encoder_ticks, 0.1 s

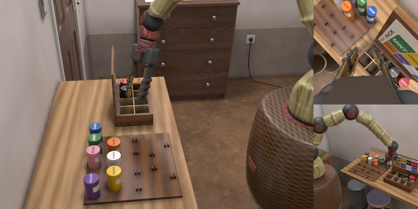R joints 46 29 33 80 34 44 -119, 538 -369 142, 28 27 -92, 72 -69 1, 51. Torso joints 355. Base. Camera 622 752 809, -12 -83 -54, -99 15 0
2572,2379,2423,2957,2439,2543,695,51,355,0,0,2048

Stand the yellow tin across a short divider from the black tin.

2531,2320,2454,3021,2470,2502,704,51,355,0,0,2048
